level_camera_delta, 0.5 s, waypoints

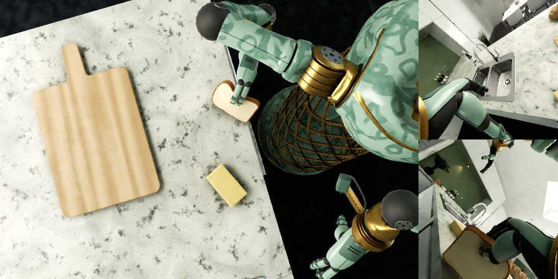R 73 1070 162, -25 71 -66, -25 -70 -67, 6, tips 13 32 103, 18 50 104, 3 51 104. L 217 810 -142, 0 100 0, 48 0 88, 81, tips 13 10 103, 18 -89 104, 3 -89 105. Camera 2053, 0 100 6, 100 0 0

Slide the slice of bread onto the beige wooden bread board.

R410446469508497497499t500501500i500499500m500500500 L501500500500500500500
